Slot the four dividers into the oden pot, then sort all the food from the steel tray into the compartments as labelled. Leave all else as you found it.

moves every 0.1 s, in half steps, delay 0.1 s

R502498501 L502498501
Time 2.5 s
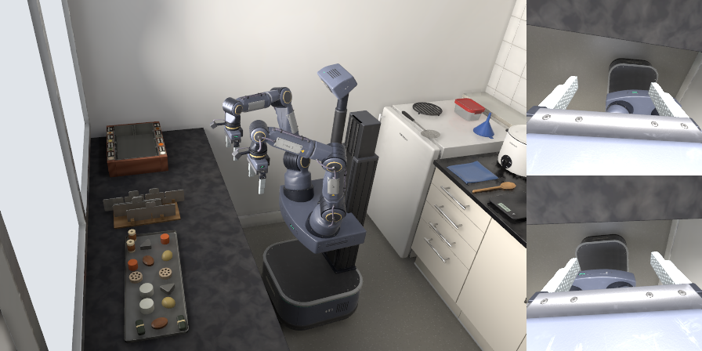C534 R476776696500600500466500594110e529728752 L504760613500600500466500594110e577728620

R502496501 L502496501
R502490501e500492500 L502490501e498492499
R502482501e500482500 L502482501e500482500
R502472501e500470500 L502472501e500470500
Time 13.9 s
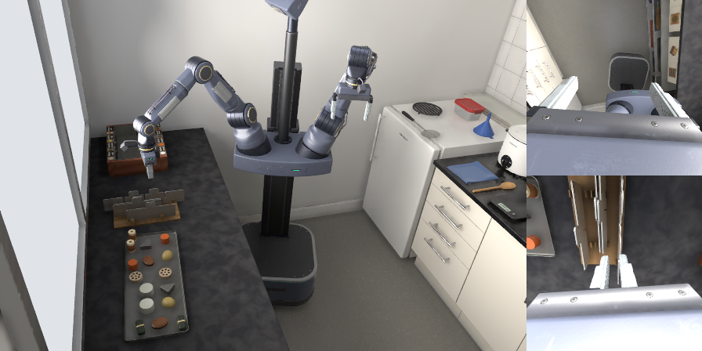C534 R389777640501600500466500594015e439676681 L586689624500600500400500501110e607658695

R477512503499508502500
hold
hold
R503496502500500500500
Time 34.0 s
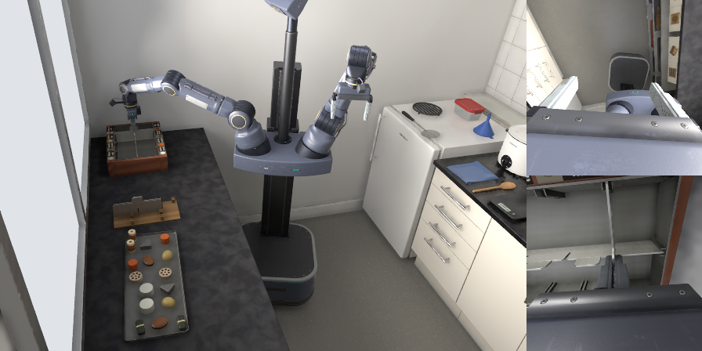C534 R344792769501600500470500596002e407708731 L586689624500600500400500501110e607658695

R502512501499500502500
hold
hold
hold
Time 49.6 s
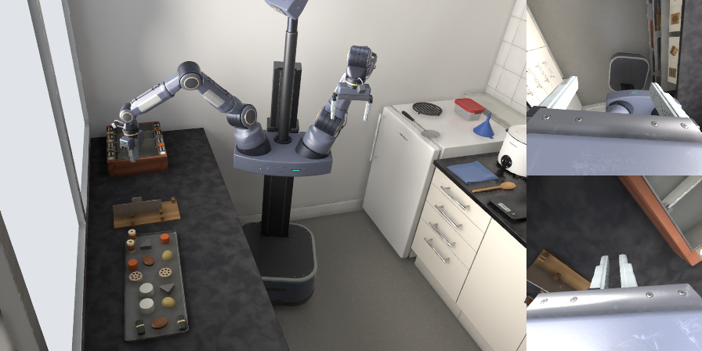C534 R369781674500600500530500595015e435680681 L586689624500600500400500501110e607658695

R533498369498452499500
R533498369498452499500
R532500376500454500500
R532504380500456500500
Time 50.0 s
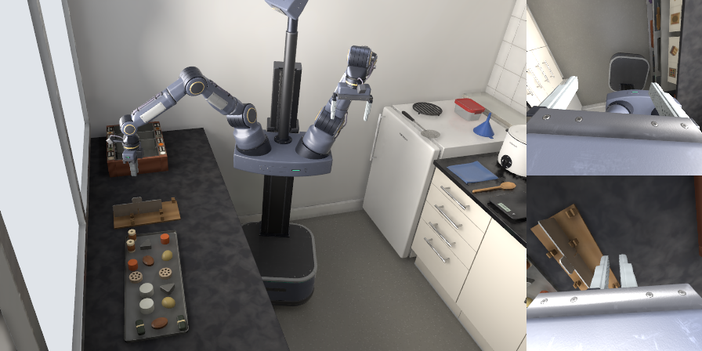C534 R376781647500600500496500600015e438683673 L586689624500600500400500501110e607658695

R529512390499460502500
R519522426497474501500
R510528462498486499500
R505520487
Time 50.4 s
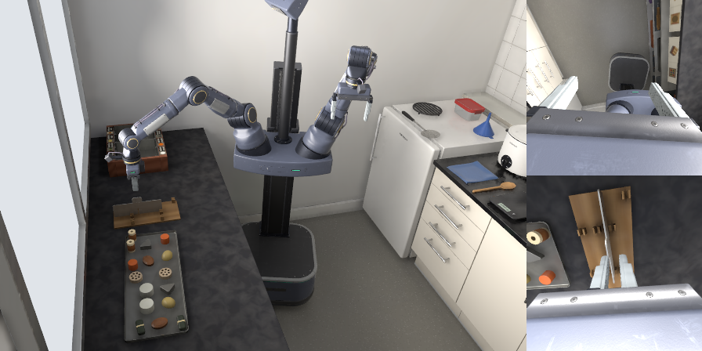C534 R381785627500600500472500596015e438690665 L586690624500600500400500501110e607658695

hold
R502498501499500502500
hold
hold
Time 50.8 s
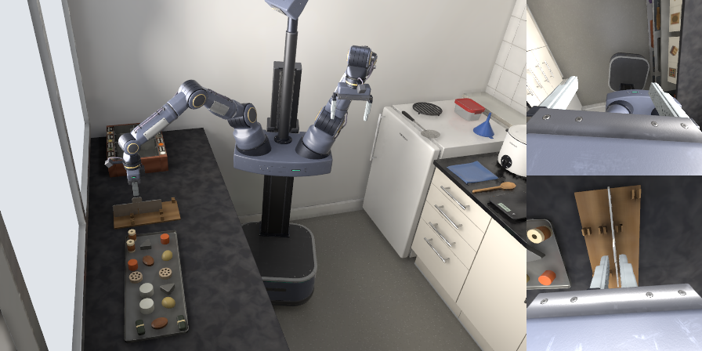C534 R381787626500600500471500596015e438690665 L586689624500600500400500501110e607658695

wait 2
R501496503
R500496504
hold
R502498504
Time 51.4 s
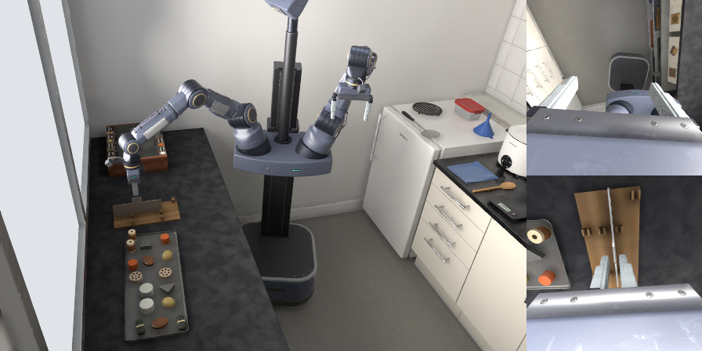C534 R381787626500600500471500596015e438690665 L586689624500600500400500501110e607658695

hold
hold
R502510501
R502526501
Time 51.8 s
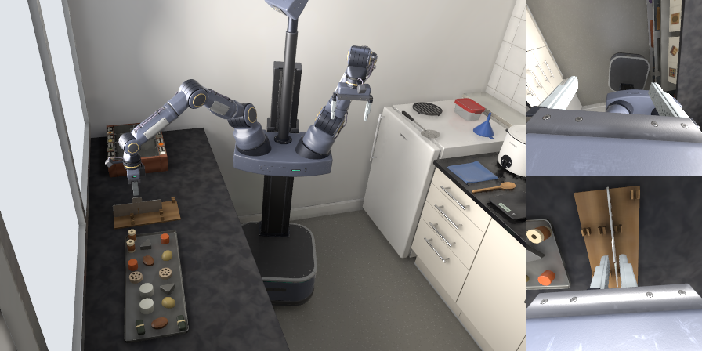C534 R381787626500600500471500596015e438690665 L586689624500600500400500501110e607658695

R503536502
R502536501
R502534501
R502528501
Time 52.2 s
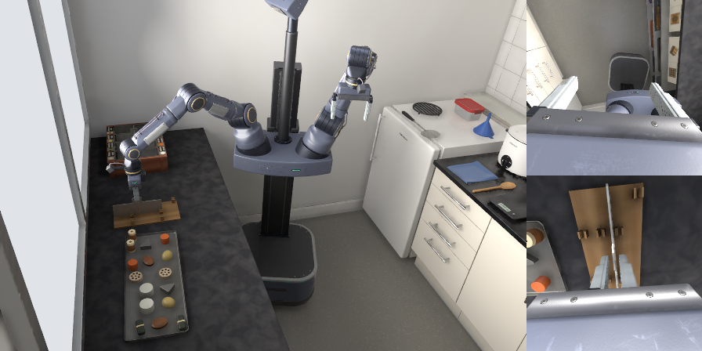C534 R381795626500600500471500596015e437694663 L586689624500600500400500501110e607658695

R503516502
hold
hold
R501496503500500500485
hold
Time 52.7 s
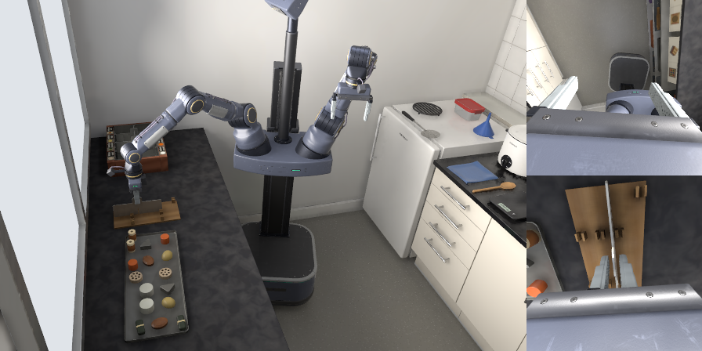C534 R381798626500600500471500596015e436695663 L586689624500600500400500501110e607658695

hold
R502498501
hold
hold
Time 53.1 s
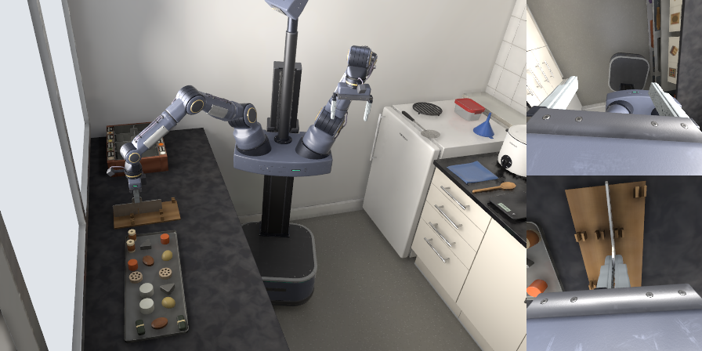C534 R381797626500600500471500596002e436696662 L586689624500600500400500501110e607658695

R502480501
R502458501
R502426501
R501406503
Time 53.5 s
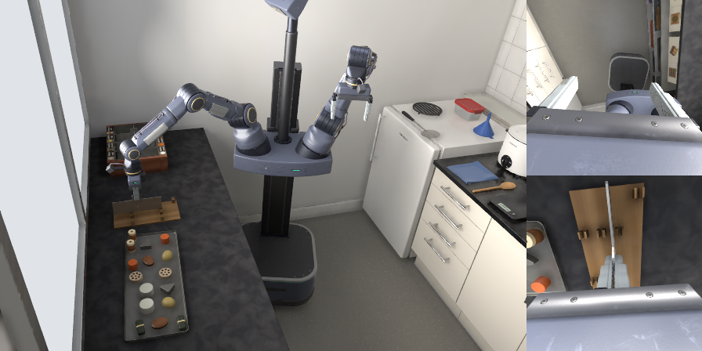C534 R381790626500600500471500596002e438692664 L586689624500600500400500501110e607658695

R501390503
R501390505
R497414526
R491444552
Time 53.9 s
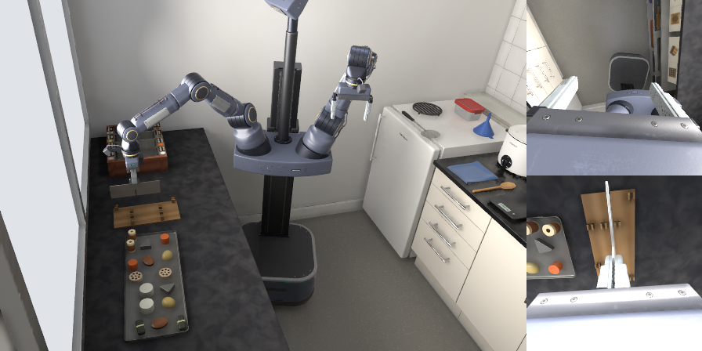C534 R381769628500600500471500596002e441683670 L586689624500600500400500501110e607658695

R481474590501500498500
R474490619e494472547
R469498634501500498500e490474550
R471498635501500498500
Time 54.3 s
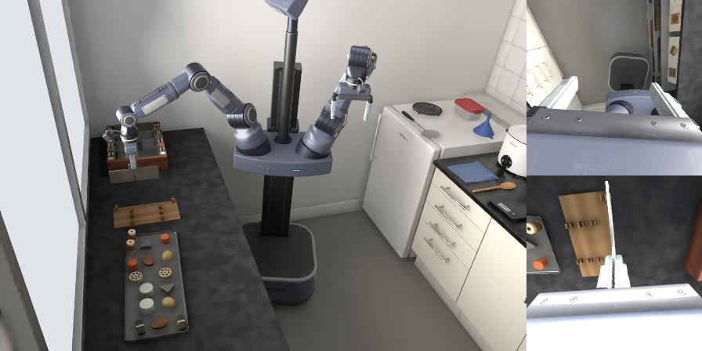C534 R375766650501600500471500596002e440676680 L586689624500600500400500501110e607658695

R471500635501500498500
R470500637501500498500
R470500637501500498500
R470498637501500498500
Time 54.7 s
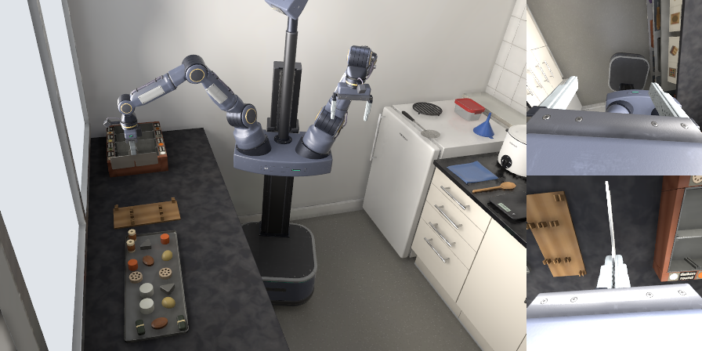C534 R368767678502600501471500596002e436673691 L586689624500600500400500501110e607658695

R471498635501500498500
R471498635501500498500
R471500640501500498500
R470500637501500498500
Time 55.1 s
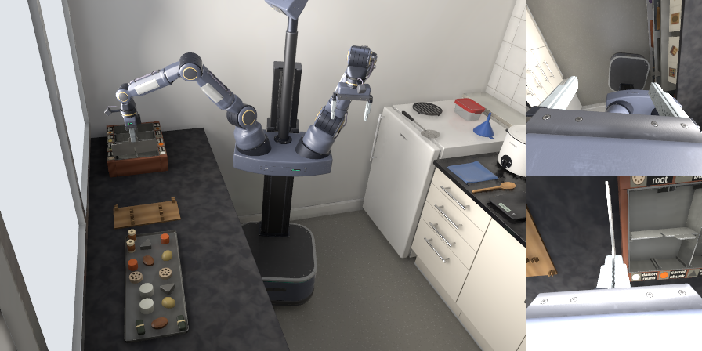C534 R362767706504600501470500596002e430676698 L586689624500600500400500501110e607658695

R472504625501500498500
R478514607
R486526568
R495530532
